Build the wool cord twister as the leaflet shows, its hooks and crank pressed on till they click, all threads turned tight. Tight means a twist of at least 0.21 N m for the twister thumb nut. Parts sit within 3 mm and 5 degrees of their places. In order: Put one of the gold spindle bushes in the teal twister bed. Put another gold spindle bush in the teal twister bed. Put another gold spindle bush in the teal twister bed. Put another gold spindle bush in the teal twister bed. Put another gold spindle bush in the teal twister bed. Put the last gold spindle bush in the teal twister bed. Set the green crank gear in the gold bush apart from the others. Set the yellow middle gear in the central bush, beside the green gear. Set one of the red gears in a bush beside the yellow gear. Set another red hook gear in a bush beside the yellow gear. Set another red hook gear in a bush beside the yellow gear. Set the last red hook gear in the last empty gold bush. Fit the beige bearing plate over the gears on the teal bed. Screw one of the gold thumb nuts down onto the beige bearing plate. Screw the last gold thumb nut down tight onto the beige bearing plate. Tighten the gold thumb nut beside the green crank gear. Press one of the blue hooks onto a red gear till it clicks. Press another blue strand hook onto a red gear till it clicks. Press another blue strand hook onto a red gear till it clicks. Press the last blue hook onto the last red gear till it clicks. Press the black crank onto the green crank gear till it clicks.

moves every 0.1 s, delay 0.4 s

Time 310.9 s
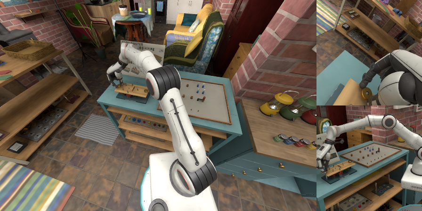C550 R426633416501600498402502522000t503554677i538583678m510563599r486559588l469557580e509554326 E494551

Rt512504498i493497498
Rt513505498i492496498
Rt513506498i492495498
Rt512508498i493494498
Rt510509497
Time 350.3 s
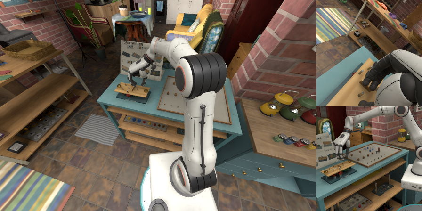C550 R475622403497600502400497498034t521539676i534594678m509594678r486557594l469555585e532535310 E494551

hold
R501499499500500500500
hold
R501499499
R501500499
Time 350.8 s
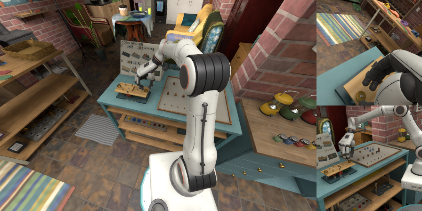C550 R481626402498600500400498491034t521539676i534594678m509594678r486557594l469555585e533536311 E494551

R500507500
R499514500
R500516499
R501513499
R501507499
hold
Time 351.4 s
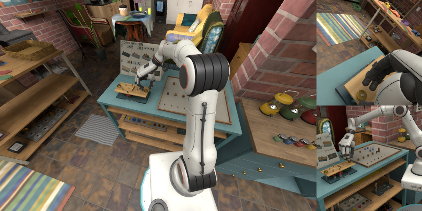C550 R481629402498600500400498491034t521539676i534594678m509594678r486557594l469555585e533537313 E494551

hold
hold
hold
R501500499
hold
R501501499
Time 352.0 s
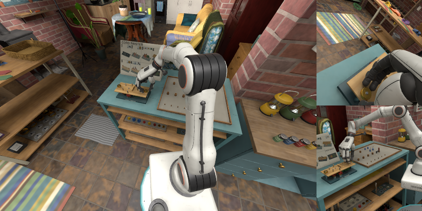C550 R481633402498600500400498491034t521539676i534594678m509594678r486557594l469555585e533537313 E494551

hold
hold
R500500499
hold
R501500499
hold
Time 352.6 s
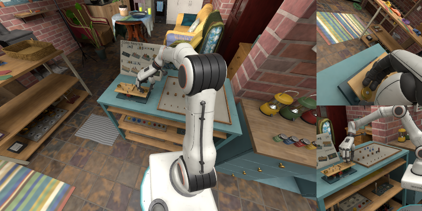C550 R481634402498600500400498491034t521539676i534594678m509594678r486557594l469555585e533537313 E494551

hold
hold
hold
R501500499
R501501499
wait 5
Ri499500500
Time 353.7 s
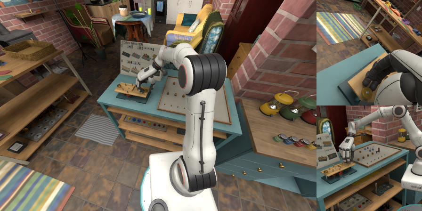C550 R481634402497600500400497491034t521539676i533594678m509594678r486557594l469555585e533538314 E494551

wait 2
R501498499
Rt501501500i500498500m500497500
R500498500t501503500i501496500m500495500
Rm500495500
Rt500503501i500496500m500495500
Rt500503501i500495500m500500499
Rt500503500m500500499
R502499499t500505500i500501500
Rt500505500
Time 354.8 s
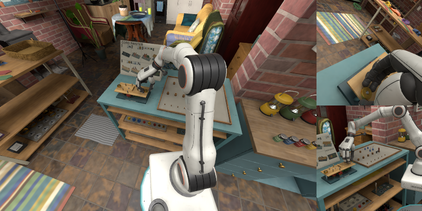C550 R481634402498600500400498491027t521542676i534591678m509590678r486557594l469555585e532538314 E494551

Rt500504499i499495499m500498500
Rt501513495i498488497m500493497r500500497l501501497
Rt502519493i498485496m499489496r500500496l501501496
R501499499t502520493r500500496l502501496
Rt502522493i498486496m499489496r500500496l501501496
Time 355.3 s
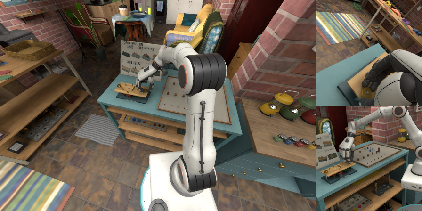C550 R481634402498600500400498491023t521546677i534590678m509591678r486557593l469555585e533538314 E494551

Rt501518494i498488496m500492497r500500496
Rr500501496l500500497
R501498499500501500500t502522493i497487496m500490496r500501496l500501497
R501498499500504500500t502519494i497488496m500491497r500501496l500501497
R501498499500507500500t502522493i497487496m500490496r500501496l500501497
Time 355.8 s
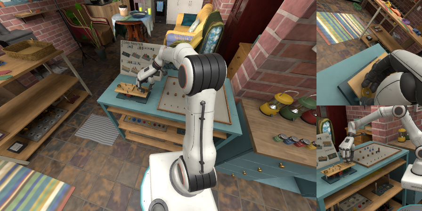C550 R481634402498600500400498491020t522547676i534588678m508589677r486557587l470557579e533538314 E494551

R501498499501509500500t502518495i498489497m500492497r500501496l500501497
R501499499501510500500t503519494i498488496m500491496
R501498499501510500500t504518495i498489497m500492497r499502498l500501498
R501498499500509500500t505521493i498488496m499490496
R501498499500509500500t505520494r499502499
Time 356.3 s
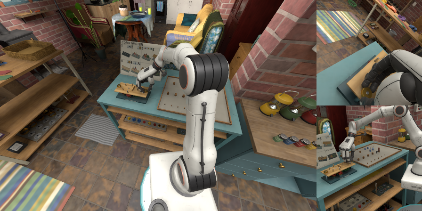C550 R481634402498600500400498501020t520547676i534587678m509589677r486559582l469558574e533536311 E494551

R501499499501510500500t506522493i498488496m499489496
R501498499501510500500t507525491i497487495m500488495
R501498499501509500500t509527490i497486495m500487494
R501498500501510500500
R501498499501509500500t510526491
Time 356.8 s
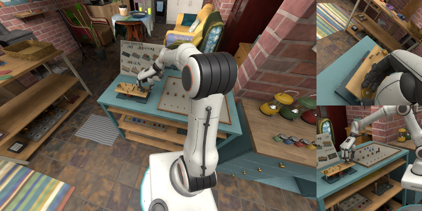C550 R481634401498600500402498519019t518548676i534586678m508589677r486561579l469559572e534533305 E494551

R501498499500506500500
hold
hold
R501498500501501500500
R501498500501503500500t511526491
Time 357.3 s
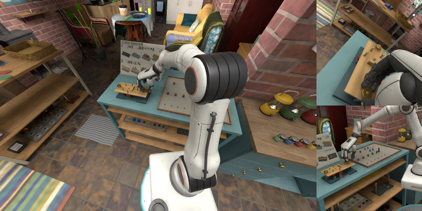C550 R481634401498600500406498534019t517548676i535586678m509590677r486561579l469559572e534531301 E494551

R501498499501506500500
R501498499500508500500
R501498499500508500500t512527490m499486494
R501498500500507500500
R501498500501507500500
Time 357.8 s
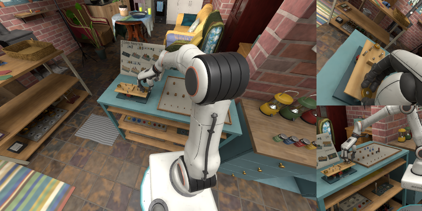C550 R481634401498600501407498538019t518548676i535586678m509590677r486561579l469559572e534531300 E494551

R502498499501505500500
Rt513527490
R501498500
hold
Rt510520494i497489497m499489496
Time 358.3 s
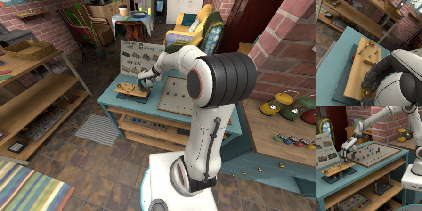C550 R481634401498600501412498548019t518548675i535586678m509590677r486561579l469559572e534529296 E494551

Rt503507498i499496499m500496499
Rt500499500i500501500m500501500
Rt500499500m500501500
Rt500499500i500502500m500502500
Rt501498500i500502500m500502500
Rt501496500i500504500m500504500
Ri500504499
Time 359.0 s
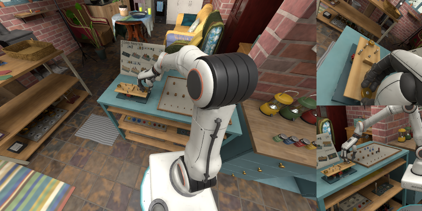C550 R481634401498600501412498548024t518545676i535589678m509592678r486561579l469559572e534529296 E494551

Rt500498500m500500499
Rt501498500i499502500m500498500r500500504l501498505
R501499499t501498500r501498505l500498504
R501498499t502497501m500500501r501497510l500497508
R501495499r500499506l500499505
R501490499r499500505l501500505
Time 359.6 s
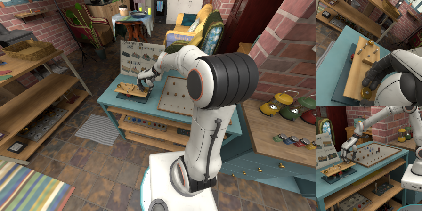C550 R481634401498600501413498548031t519542676i535593677m509594677r486561580l469559573e534529296 E494551

R501486499r499500503l501500502
R501483499r500500503l501500502
R501483499l500500502
R501484499r500499502
R500486499l501499502
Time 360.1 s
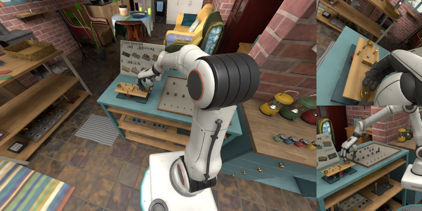C550 R481631401498600501413498548034t521539677i534594678m509594678r486559590l469557581e535529295 E494551

R501492499l501499501
Rr500500501
hold
hold
R500499499
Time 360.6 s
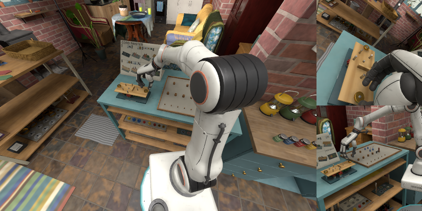C550 R481623401498600501413498548034t521539677i534594678m509594678r486557593l470556584e535528293 E494551

hold
Rt500498500i499503501m500499499
Rt500487502i498516503m499488492
Rt500468502i496535503m498470466
Rt501460500i494544499m499469444
Rt501462497i493537495m501482443
Rt500474496i491520495m502497463
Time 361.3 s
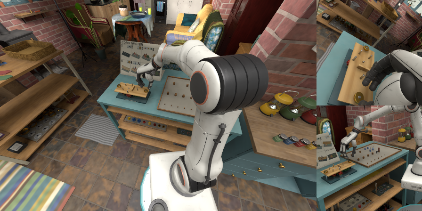C550 R481623401498600501413498548036t521538677i534596678m509593677r486557594l470555584e535528293 E494551

hold
Rm500501495
hold
hold
hold
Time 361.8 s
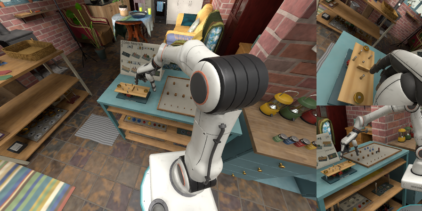C550 R481623401498600501413498548096t521487676i523648676m509561609r486557594l470555584e535528293 E494551

R502490499t500507502i500491502
R504481499t500513502i500485502
R513481500500502500500t500515501i500483501
R524488502500505500500t500511500i500488500
R536495504500508501500t500508499i500489500
R545498505500510500500t500510500i500488500
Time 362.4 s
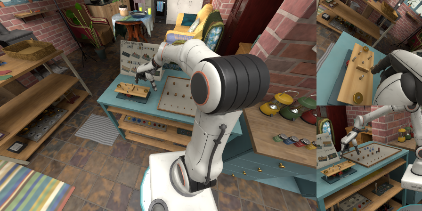C550 R482618401498600502413498549084t521494677i521636678m509562606r486557594l470555584e535528291 E494551

R550499505500512500500t500511500i500488500
R551499504500512500500t500512500i500488500
R552500505500513499500t500510500i500488500
R552500505500514499500t500510500i500488500
R553499505500515499500t500510500i500488500
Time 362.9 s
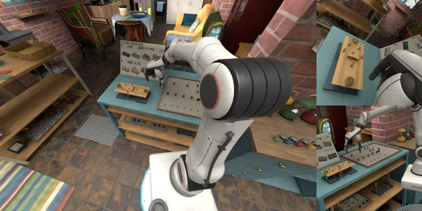C550 R502616404497600502422497562060t521509677i521618678m509562606r486557594l470555584e539526286 E494551

R552499505500515499500t500510500i500495500
R551500506500515499500t500510500i500495500
R552500505500515499500t500510500i500497500
R552499505500515499500t500505499i500491499m500500498r500500499l500500499
R552499506500515498500t500501500i499498500m500500499r500499500l501500500
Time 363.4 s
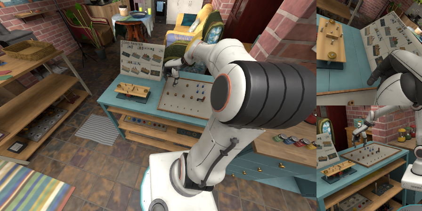C550 R530616407497600503441496581036t521525677i522601678m509562606r486557594l470555584e542526283 E494551

R551500506500515498500t500502499i500497499
R552500506501514499500t501512498i501490498m500500498r500500497l500500498
R551501505501513499500t500501500i500501500m500500501r500501500l500500501
R550503505501513498500t500502500i500499500m500500501l500500501
R543511505500512498500t500495501i499507501r500500502
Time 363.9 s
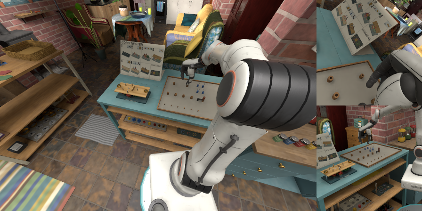C550 R559616411498600503467496594025t521533676i522597678m509562604r486557594l470555584e545526284 E494551

R536519504500511499500t500498501
R525530503501509499500
R516536501501508499500
R507533500500505498500
R501523500
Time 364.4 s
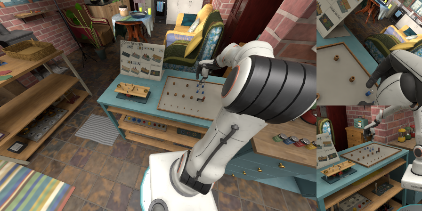C550 R584621414498600504489496599022t521536676i522597678m509562605r486557594l470555585e551528290 E494551

R498512500
hold
hold
hold
hold
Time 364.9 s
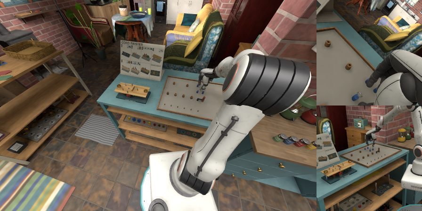C550 R588636414500600504497496600024t521535677i522598678m509562605r486557594l470555585e553530294 E494551

hold
hold
R498500500
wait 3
R500505500501503500500t500506500i500496500
R500511502501506500500i500490500
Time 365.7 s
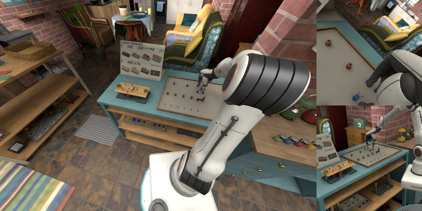C550 R588636414500600504497496600024t521535677i522598678m509562605r486557594l470555585e553530294 E494551

R499515502500506500500t500506500i500491500
R499516501500504500500t500505500i500496500
R499514500t500503499i500499499
R500509499t500506499i500495499m500500498r500500497l500500498
R500504499t499500500i499500500m500500501r499500500l501500500
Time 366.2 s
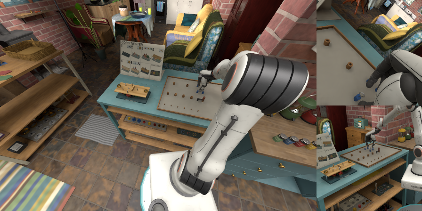C550 R588639415500600505502495600015t521540677i522592678m509561605r486557594l470555585e553530296 E494551

R500501499t500503500i500498500m500500499r500500499l500500499
Rt500499501i500501501m500500502r500500501l500500501
Rt500502500i500498500m500501500l501500500
Ri500500501m500500501r500500501l501500501
Rt500505500i500495500
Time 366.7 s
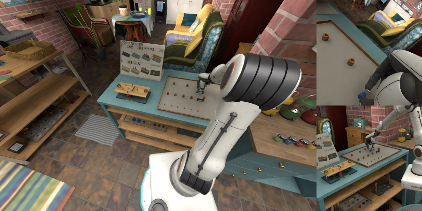C550 R588645415500600505505495600008t521545676i522587678m509561605r486557593l470555584e554531297 E494551

Rt500505500
Ri501494500
Rt500505500i501495500
Rt500504500i501495500
Rt500504500i501494500
Rt500505500i500495500
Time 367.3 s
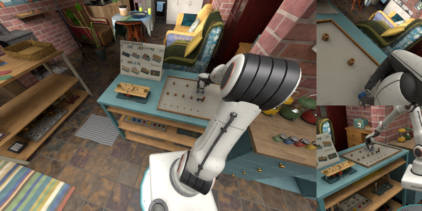C550 R587645415500600505505495600001t521550677i522583678m509562605r486557594l470555585e554531297 E494551

Ri500499500
Rt500503499i500496498l500500499
Rt500506497i501492497m500500496r500500497l500501497
Rt501508497i502489497m500499495r500500496l501500496
Ri502491497r500500496l501501496
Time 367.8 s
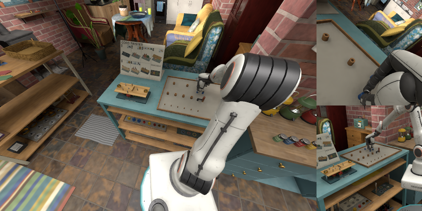C550 R587645415500600505505495600000t522555677i523577679m509562605r486557594l470555585e554531297 E494551

Rt501507498i501492497m500500495r500500496l501501496
Rt500504499i500495498m500500495r500500496l501501496
Rt501503499i500497499r500501496l500501497
R500498499m500501497l500501498
R500489499r499502498
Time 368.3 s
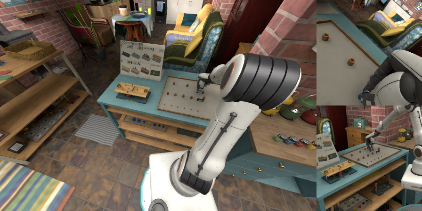C550 R588645415500600505505495600000t521556676i524576678m509561601r486557590l470556580e554531297 E494551

R499478499t501504499m500501500
R496465499500497500500i501496499r500501500
R492456500500493500500l500499501
R484454500500491500500t501505499i501495499
R474458500499489500500t501506498i501494498m500500499r499501499l501500500
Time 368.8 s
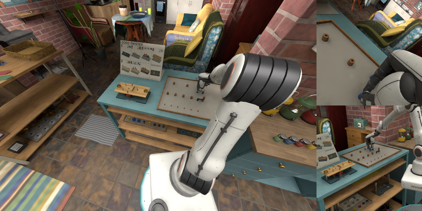C550 R587642415500600505505495600000t521555677i523576678m509562595r486558585l470558577e553530295 E494551

R464467501499488500500t501507498i501493498m500501497r499501498l501501498
R457477502499488501500i501493497m500501496r500501497l501501497
R452486502500488501500t501508497i501492497m500501496r500501496l500501497
R449493502500487501500t501509497m500501497l500501497
R447497501500486501500r499501497
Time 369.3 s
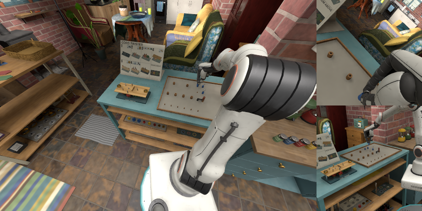C550 R578621416500600505490495599000t521555677i524576678m509562595r486559585l469557577e548527288 E494551

R448499502500486501500m500500498
R449500502500486501500
R448500502500486501500
R448499502500486502500
R448499502500485502500
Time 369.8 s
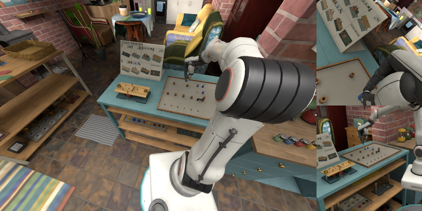C550 R551615417500600504466496594000t521556676i523576678m509564590r486560580l469559573e544527287 E494551

R449500502500485501500
R448500502500485501500
R449499502501486502500
R448499502501486502500
R448499502500486501500
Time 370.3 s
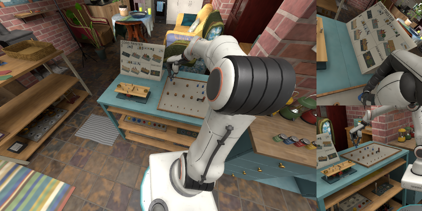C550 R523615418498600503442496581000t521556676i523576678m509564589r485560580l469559573e541528293 E494551

R449499502500486501500
R449499502500486502500
R450499502500486502500
R449500502501487501500
R449500501501488501500t502509498r500501499
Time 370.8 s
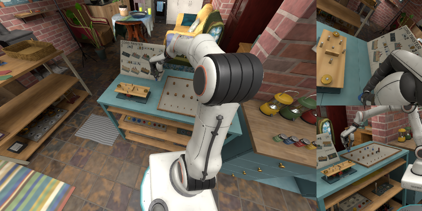C550 R495615420498600502422497563000t521556676i523576678m509564589r485560580l469559573e536531302 E494551

R449499501500488502500
R450499502500489502500
R450499503501489502500
R452500502501490501500
R461503501500492501500
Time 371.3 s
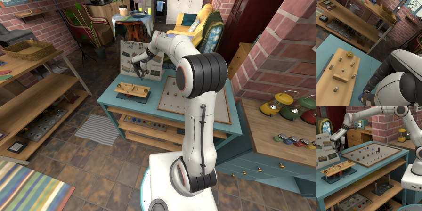C550 R466615421497600502409497541000t521556676i523576678m509564589r485561579l469559573e527538313 E494551

R472506501500495502500
R486512501501498502500
R496515500
R500511499500500501500
Rt502506498i500495498
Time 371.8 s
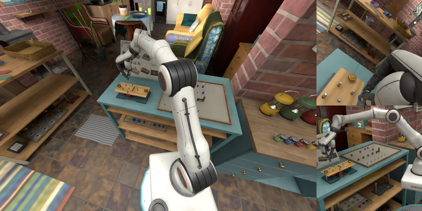C550 R441617422497600501403497524000t521556677i523576678m509564589r486561579l469559572e517548324 E494551

Rt502503499i500497499m500500502r500499502l501499502
Rm500499504r500499504l501499503
Rm500499505r500499504l501499503
Rm500499504r500499503l501499503
R502499499
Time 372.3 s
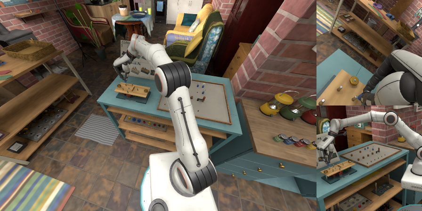C550 R439622422496600501403496523000t521556677i523576678m509564589r486561579l469559572e516549324 E494551

R503499499
hold
hold
hold
R501499498
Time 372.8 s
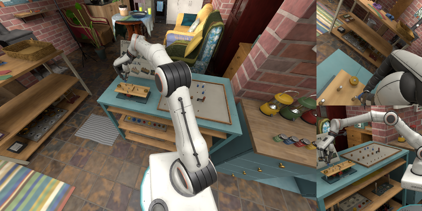C550 R439622422496600501403495523000t522555677i523577678m509562595r486559584l469557577e517549324 E494551

R500501496500500501500
R500502495500500502500
R500502495500500502500
R500502496
R500501498
R501501499
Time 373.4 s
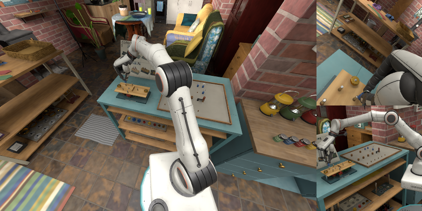C550 R439622421494600501403494523000t522555677i523577678m509562595r486559585l469557577e517548323 E494551

R502501499
R502502499
R501502499
R501503499
R501503499
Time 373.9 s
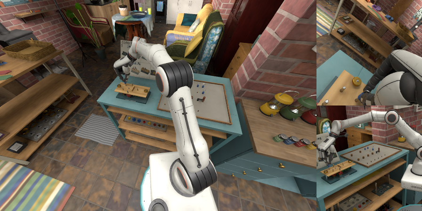C550 R438624420493600501403493523000t522555677i523577678m509562595r486559585l469557577e517548323 E494551

R501502499
hold
hold
hold
R501501499
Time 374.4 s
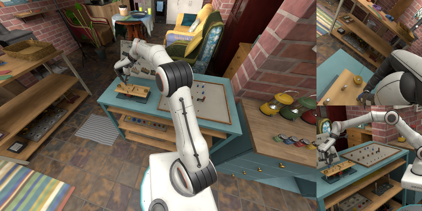C550 R439626420493600501403493523000t522555677i523577678m509562595r486559585l469557577e517548323 E494551

R501502499
R501504499t500504499m500500501r500500501
R501505499t500505498i501495498r499500500
R501507499t500506498i501494498m500500499r500500499l500500499
R501508499t501507498i501493498m500501497r500501497l500501498
R502509499i501492498m500500496r500501497l501501497
R502511499t501508498i501491498m500501496r500501497l501501497
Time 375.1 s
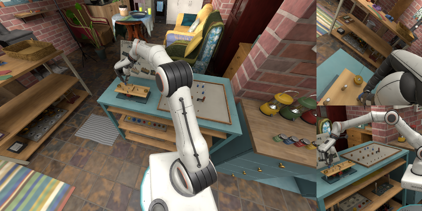C550 R438626420493600501403493523000t522556676i523577678m509562596r486559585l469557577e517548323 E494551

R502513499m500501497r500501497l500501498
R502514499i502491497m500501497l500501498
R502516499
R501499499
R501499499
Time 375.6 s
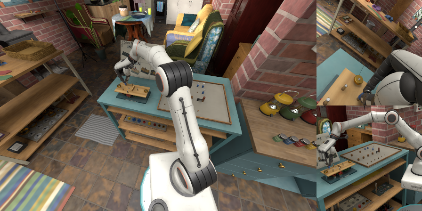C550 R438627421492600501403492523000t521556676i523576679m509564590r486560580l469559573e517548324 E494551

R501501499500500500500
Rr499501499
hold
hold
R501499499
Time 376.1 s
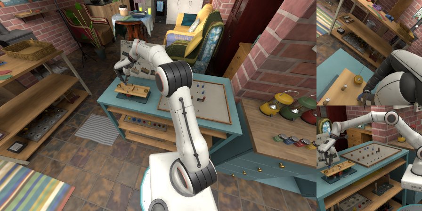C550 R438626420493600501403493523000t521556676i524576678m509564589r486560580l469559572e517548323 E494551

hold
hold
hold
R501499499
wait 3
Rt501506498i501494498
Rt500502499i500498499
Rt500499500i500501500r501500500l499500500
Rt500499500i500501500
Rt500498500i500502500
Rt500497500i500503500
Rt500493500i499508500m500500503r499499502l501500502
Rt500491500i498509500m500497506r499499505l503496504
Rt500495500i498506500m500498511r499498505l501498504
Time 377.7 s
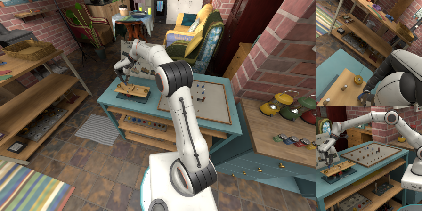C550 R438627420493600501403493523000t521553676i524578678m509564589r486561579l467559572e517548323 E494551

Rt500499500m499500507r500498509l501498507
Rm499500505r500500506
R501498499m500500503r500500505
R502496499m500500503r500500503l501500502
R502489499m500500503l501500502
